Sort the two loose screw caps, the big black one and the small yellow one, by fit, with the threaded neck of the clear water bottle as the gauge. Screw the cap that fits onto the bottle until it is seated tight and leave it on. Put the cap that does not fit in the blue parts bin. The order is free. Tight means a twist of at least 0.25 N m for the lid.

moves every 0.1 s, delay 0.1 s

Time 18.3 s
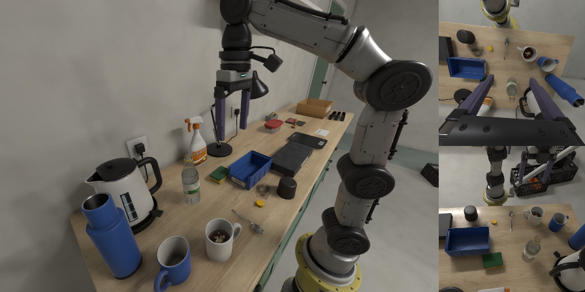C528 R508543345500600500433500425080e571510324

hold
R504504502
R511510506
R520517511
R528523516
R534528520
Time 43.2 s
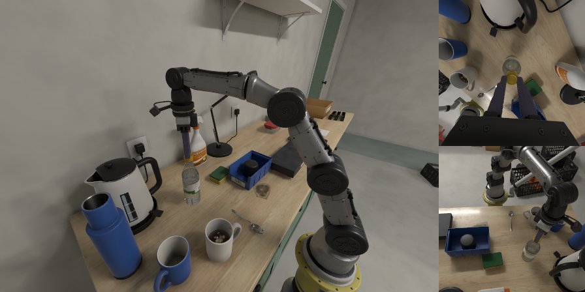C528 R473575372500600500492500600022e538524341

R501515500499516498500
R500510500499508499500
R500504500500503499500
R500499500500501500500
R500498500
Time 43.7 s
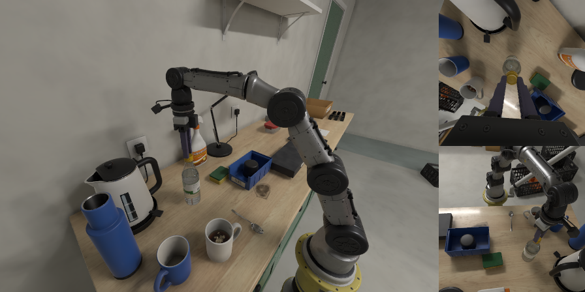C528 R473575372500600500515500599022e538524341

hold
hold
hold
R501492500500500500540
R504484498500500500540
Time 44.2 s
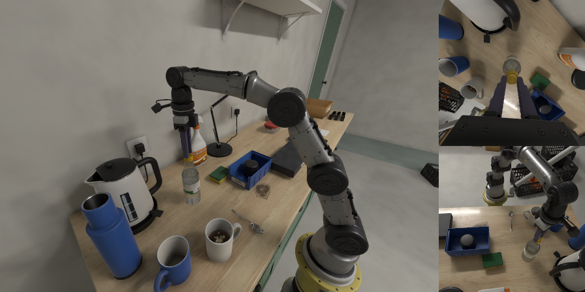C528 R473575372500600500516500599022e538524341

R513480494500500500540
R522479490500500500540
R527480488
R527484487
R522488489
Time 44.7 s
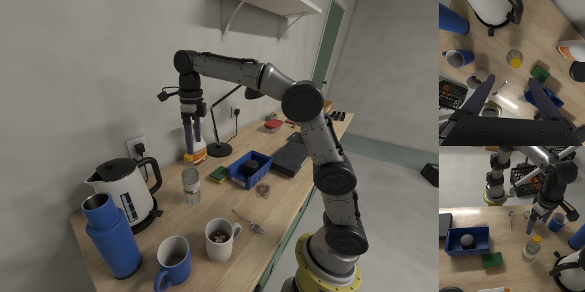C528 R481565368500600500516500599079e546519337

R515492493
R508496497
hold
hold
hold
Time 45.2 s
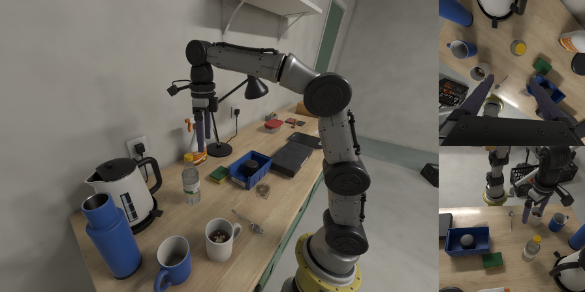C528 R489561364500600500516500599079e553516334

hold
hold
hold
hold
hold
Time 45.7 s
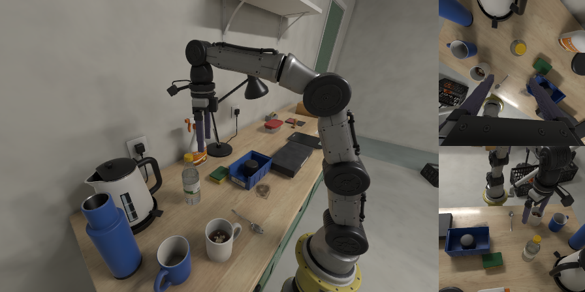C528 R488561364500600500516500599079e552516334

hold
hold
hold
hold
hold
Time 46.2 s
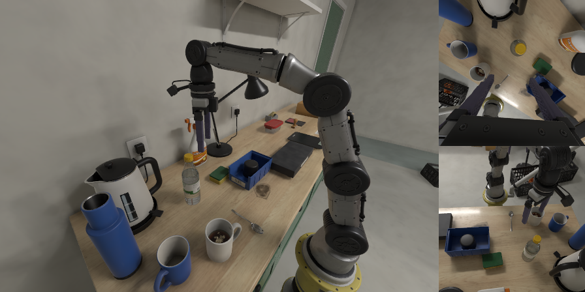C528 R488561364500600500516500599079e552516334

done
